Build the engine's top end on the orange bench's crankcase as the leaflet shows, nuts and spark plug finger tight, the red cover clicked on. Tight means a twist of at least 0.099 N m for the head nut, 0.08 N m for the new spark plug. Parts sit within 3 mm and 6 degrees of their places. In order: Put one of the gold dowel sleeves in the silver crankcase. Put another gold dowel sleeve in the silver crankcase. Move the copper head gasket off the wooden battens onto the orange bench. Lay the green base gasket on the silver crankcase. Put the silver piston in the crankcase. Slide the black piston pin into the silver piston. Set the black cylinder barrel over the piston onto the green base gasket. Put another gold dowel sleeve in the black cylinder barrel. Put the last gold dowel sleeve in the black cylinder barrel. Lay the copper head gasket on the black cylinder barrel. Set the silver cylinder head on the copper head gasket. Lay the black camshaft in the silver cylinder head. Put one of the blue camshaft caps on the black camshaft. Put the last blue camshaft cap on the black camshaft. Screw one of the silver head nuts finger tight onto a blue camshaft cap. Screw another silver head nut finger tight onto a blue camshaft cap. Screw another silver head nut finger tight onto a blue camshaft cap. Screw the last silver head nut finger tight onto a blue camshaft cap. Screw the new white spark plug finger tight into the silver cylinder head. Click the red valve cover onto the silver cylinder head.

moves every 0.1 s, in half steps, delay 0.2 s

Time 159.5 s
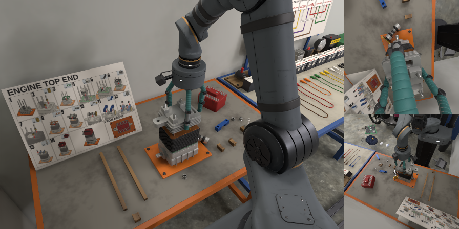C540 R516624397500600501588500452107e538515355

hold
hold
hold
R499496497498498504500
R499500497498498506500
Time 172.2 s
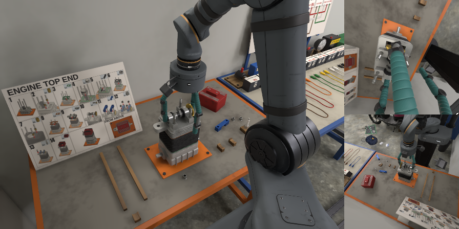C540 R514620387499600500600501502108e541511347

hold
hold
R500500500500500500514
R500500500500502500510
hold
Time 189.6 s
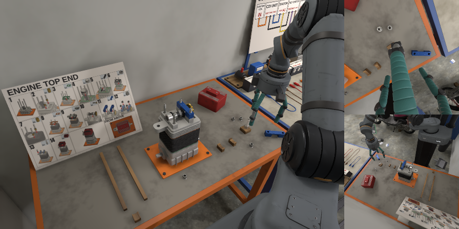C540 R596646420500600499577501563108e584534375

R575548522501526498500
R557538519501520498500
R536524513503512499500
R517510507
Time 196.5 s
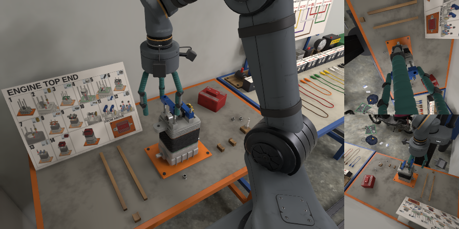C540 R496605385501600500413501548093e534513346

R501510498
R500510500
R500512500
R500512500
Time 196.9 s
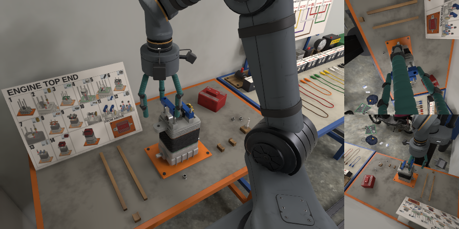C540 R496607385501600501413501548093e534513346

R500510500
R500510500
R500512500
R500512500
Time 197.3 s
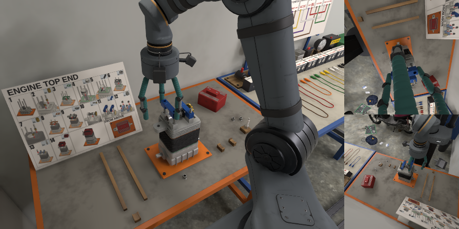C540 R496610385501600500413501548093e534513347

R500510500
R500510500
R500512500
R500512500
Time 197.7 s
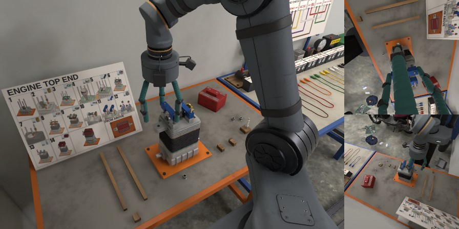C540 R496612385501600500413501548093e533514347

R500510500
R500510500
R500510500
R500512500
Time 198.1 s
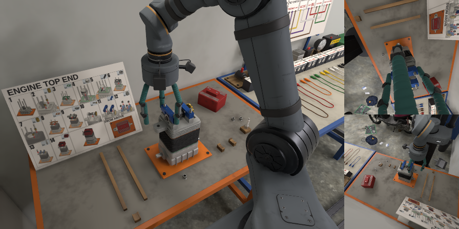C540 R496614385501600500413501549093e532514348

R500508500
R500500500
hold
hold
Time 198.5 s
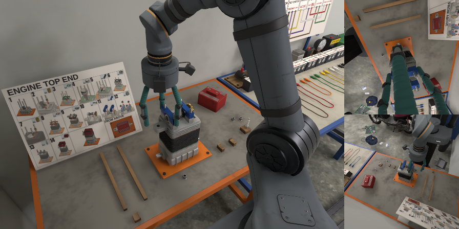C540 R496616385501600501413501548093e532515348

hold
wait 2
R500500500500500500514
R500500500500500500509
hold
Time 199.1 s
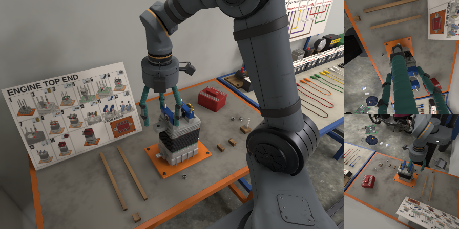C540 R496616385501600501413501548093e532515348

hold
hold
hold
R500492500
R500482500
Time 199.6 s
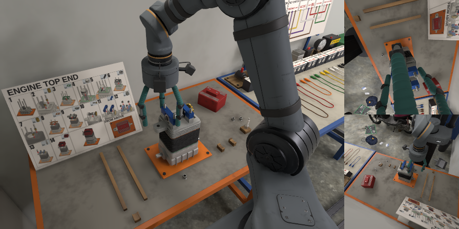C540 R496616385501600501413501548102e532515348

R500466500500502500500
R500454500
R500454500
R500464500
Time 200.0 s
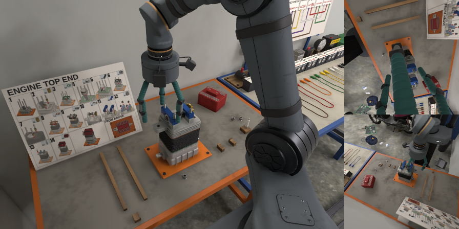C540 R496611385501600501413500549102e533514347

R500482500
hold
hold
R500500500
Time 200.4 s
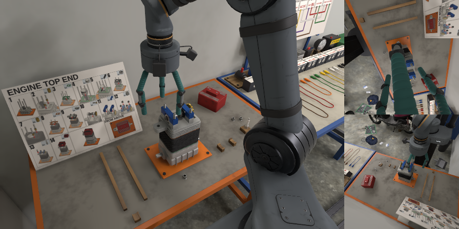C540 R496604385501600501413500549102e535512345

hold
R508496501500500500460
R520488504500502500460
R542482509500504500460
R567478517500508500460
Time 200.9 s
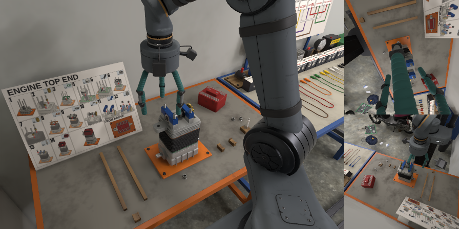C540 R496604385501600501413501549100e535512345

R589482521500510500460
R601490522500510500460
R603498523500510500460
R603500523500512500500
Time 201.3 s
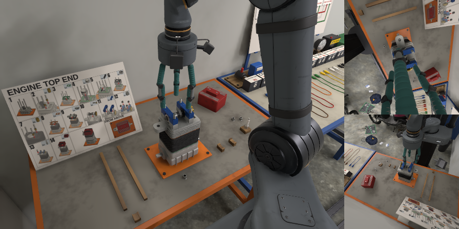C540 R510600388501600501416500554068e544510343

R599510523500512500500
R595524522498510499500
R587542521498510499500
R577562519501508498500
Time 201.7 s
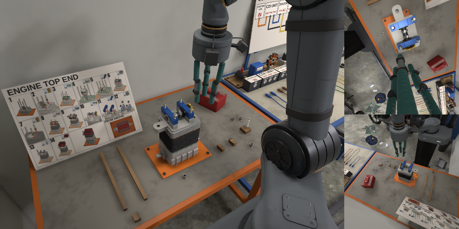C540 R532601393500600501420499560032e556509342

R569574516501508498500
R567578515501508498500
R567580517502508501500
R567582515502508501500
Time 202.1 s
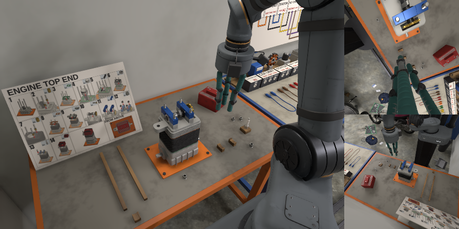C540 R549613396500600500424501565028e562511347

R566582514502506501500
R565582516503506499500
R565582516503508499500
R566580514502508501500
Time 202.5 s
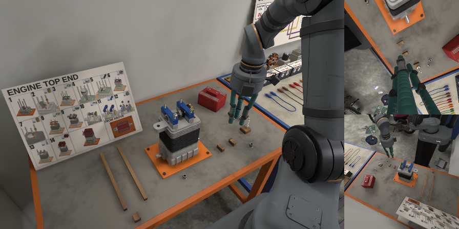C540 R564631399500600499428500569028e568517357

R565578516502508501500
R563576515503506499500
R551564512501504498500
R535546510503504499500
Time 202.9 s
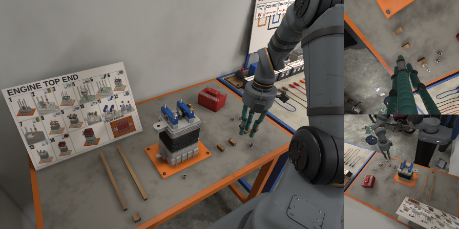C540 R578648402500600499432500573028e577527368

R518526508
hold
R500500500
hold
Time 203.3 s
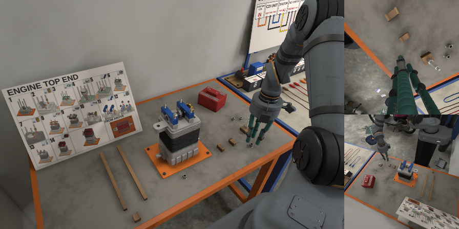C540 R586659404500600500434500575028e583535373

R500500500
R499502502
R499508502
R500512500
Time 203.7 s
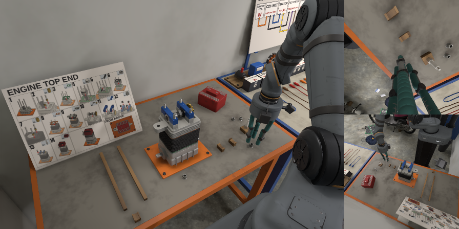C540 R586659404500600501434500575028e583535373

R500512500
R500512500
R500512500
R500510500
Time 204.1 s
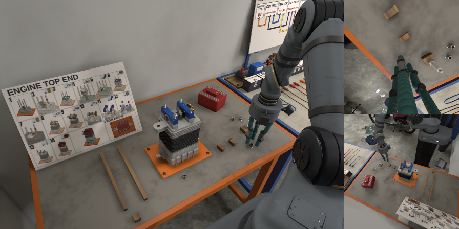C540 R586661404500600501434500575028e583537374

R500510500498500499500
R501512498
R498512499
R500510500
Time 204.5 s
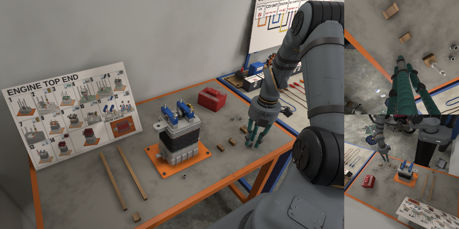C540 R586664404500600500434501575028e583538376

R500506500
hold
hold
R500500500500500500472
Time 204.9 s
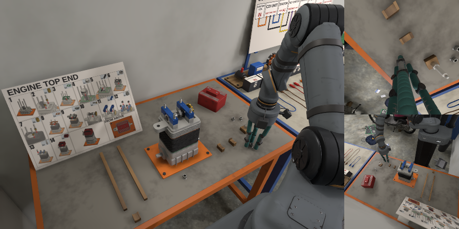C540 R586666404501600500434501575028e583540377

hold
hold
hold
hold
hold
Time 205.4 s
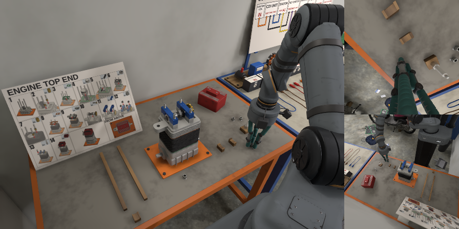C540 R586666404501600500434501575016e583540377

hold
hold
hold
hold
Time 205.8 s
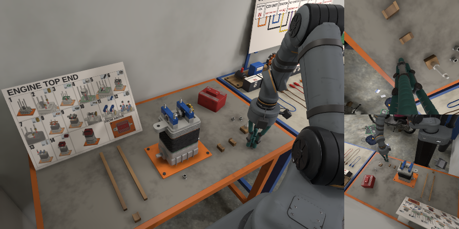C540 R586666404501600500434501575012e583540377

R496486500
R487470499500498500500
R470452499500494500500
R453438498499490502500
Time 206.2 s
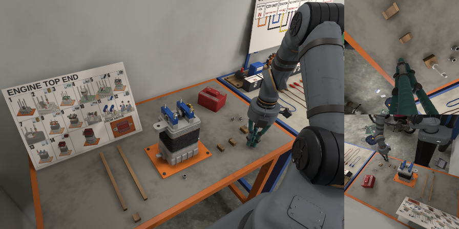C540 R586664404500600500434500575012e582539376

R440428499499486502500
R430428497498484499500
R427428498498484499500
R425428497498484499500
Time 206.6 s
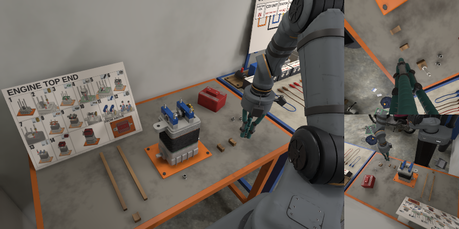C540 R575650404500600501428500569012e576530370

R427428498497484501500e466470462
R427430498499484502500
R428430496499484502500
R425428497497484501500
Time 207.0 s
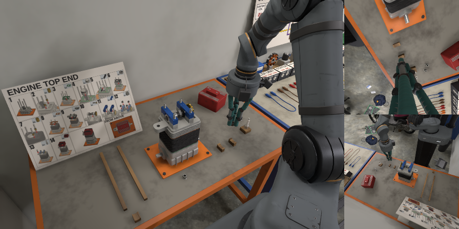C540 R559634404501600500420500560012e566521362

R425428499498484499500
R426428500500484500500
R426428500500484500500
R425430499498484499500
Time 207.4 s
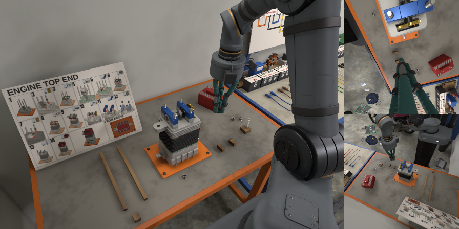C540 R544619403500600500414500550012e559516355

R420438500498482499500
R418450499497482501500
R416472498499482502500
R421494498500482500500
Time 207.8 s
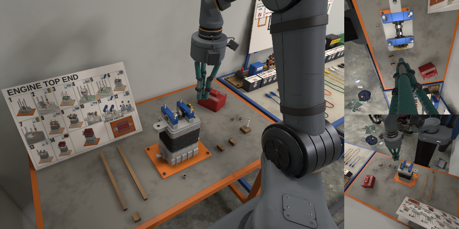C540 R527604403501600500408501539012e551514352

R439508501500486500500
R461514501500492500500
R482510501
hold
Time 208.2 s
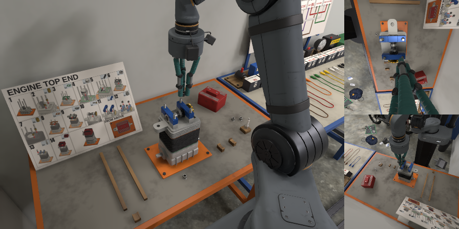C540 R512603403501600499404501528012e542515354

R498500499
hold
hold
R502504501
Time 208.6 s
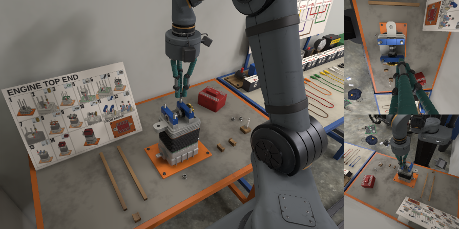C540 R511604403501600500404501528012e540516355

R502508501502498501500
R500512500
R501512498
R500512500
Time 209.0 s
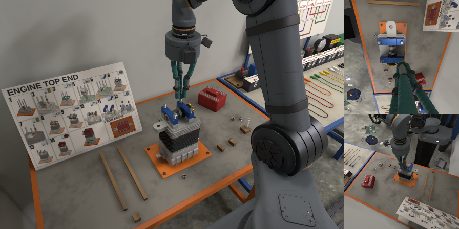C540 R511605403500600500404500527012e540516355

R500512500
R498512499
R498512499
R498510499
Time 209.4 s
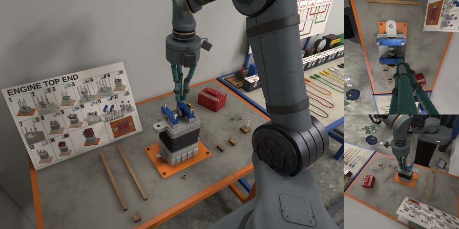C540 R511608403500600500404500527012e540516355

R496508498
R498500499500500500500
hold
hold
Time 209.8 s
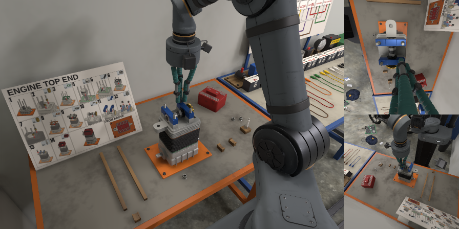C540 R511609403501600501404500527012e540516355

hold
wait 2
R496500498500548500500
R496500498500594500500
R496500498500612500500
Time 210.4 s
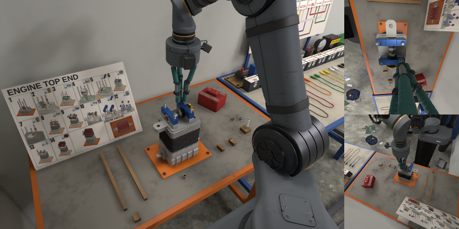C540 R511609403501600501404500527012e540516355

R496500498502614501500
R496500498502614501500
R496500498500614500500
R496500498499614502500
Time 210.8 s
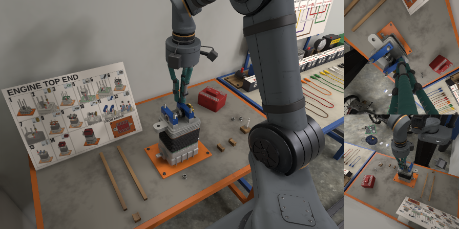C540 R511609403501600501449500586012e539516355

R496500498502614501500
R496500498502614501500
R496500498502616501500
R496500498501616503500
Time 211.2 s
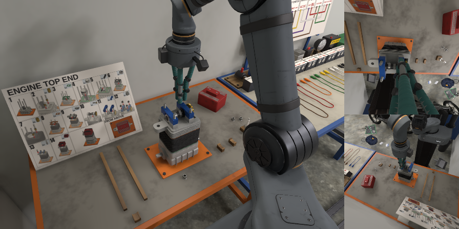C540 R511609403501600500530499595012e537515355

R496500498501614503500
R496500498500614500500
R496500498500614500500
R496500498502614501500e498498499
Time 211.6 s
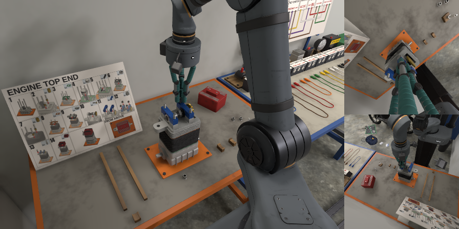C540 R511609403501600501591499541012e536514354

R496500498502614501500
R496500498502616501500
R496500498502616501500
R496500498502614501500
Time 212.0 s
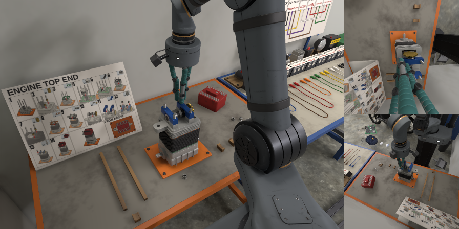C540 R511609403501600500591499459012e535514354

R496500498502614501500
R496500498500614500500
R496500498500614500500
R496500498502616501500
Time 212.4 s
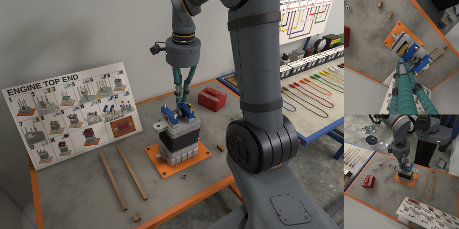C540 R511609403501600500529500404012e532513353

R496500498502616501500
R496500498500614500500
R496500498500606500500
R496500498500568500500
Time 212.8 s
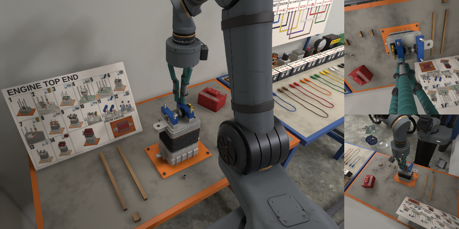C540 R511610403500600500457501410012e530513352

hold
R496500498500504500500
hold
R498500499
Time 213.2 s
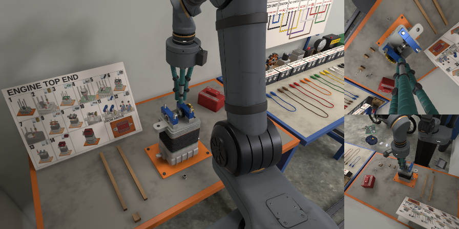C540 R511610403501600500413501451012e528513351

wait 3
R498500499500500500515
R498500499500500500511
hold
hold
R502500501500496500500
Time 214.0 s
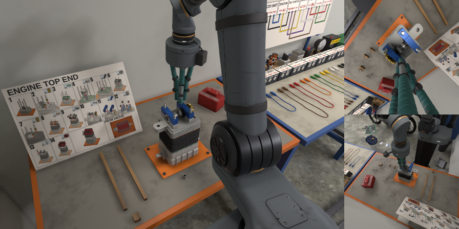C540 R511610403501600500413501451016e528513351

R502500501500462500500
R500500500500416500500
R498500499500390500500
R500500500499384502500
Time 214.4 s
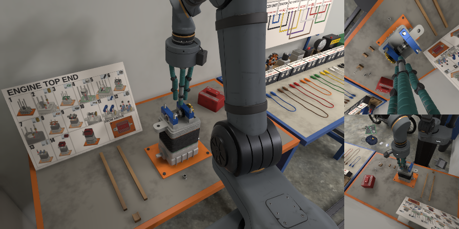C540 R511610403501600500419501442023e528513352

R500500500497384501500
R500500500498384499500
R500500500500382500500
R500500500499384502500
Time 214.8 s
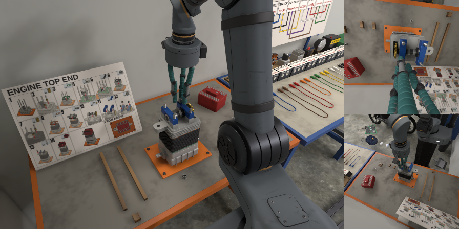C540 R511610403500600500489500401023e530513352

R500500500497384501500
R500500500497384501500
R500500500499384502500
R500500500499384502500
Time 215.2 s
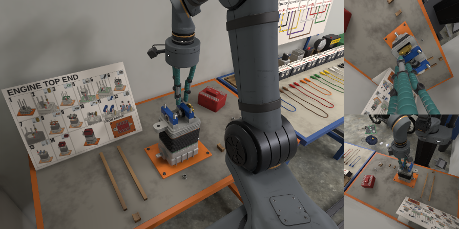C540 R511610403501600500569499428023e532513353

R500500500500382500500
R500500500498382499500
R500500500498384499500
R500500500497384501500
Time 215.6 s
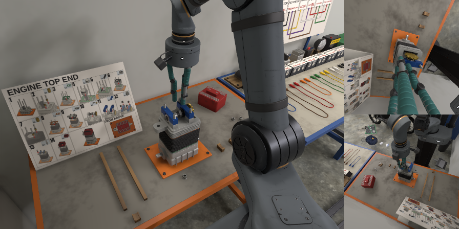C540 R511610403501600500600499507023e535514354

R500500500499384502500
R502500501500384500500
R500500500500384500500
R500500500498384499500
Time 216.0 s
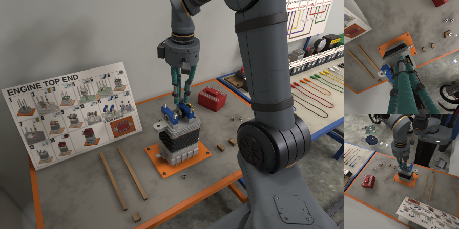C540 R511610403501600500559500581023e536514355

R500500500498384499500
R500500500498384499500
R500500500499384502500
R500500500499386502500
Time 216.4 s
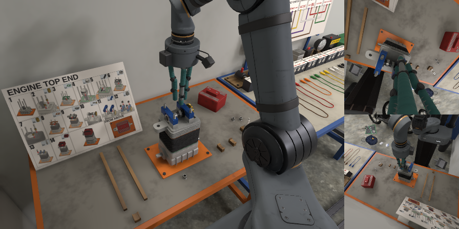C540 R511610403501600500487500599023e537515355

R502500501500422500500
R500500500500468500500
hold
hold
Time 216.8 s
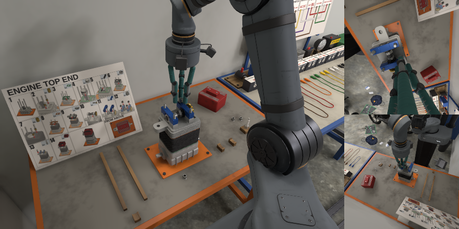C540 R511610403501600501416500554023e539515355

R500500500500502500477
hold
hold
hold
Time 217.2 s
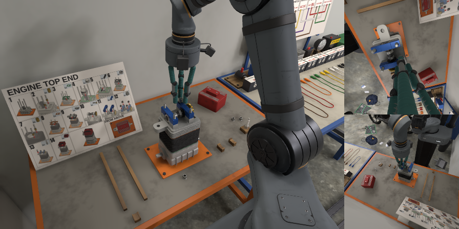C540 R511610403500600501414500551023e539515355

hold
hold
hold
hold
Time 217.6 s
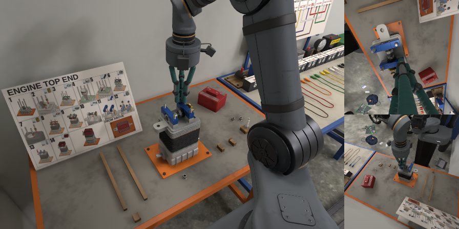C540 R511610403501600501414500552012e539515355

hold
hold
R498500499500548500500e501504503
R498500499500596500500
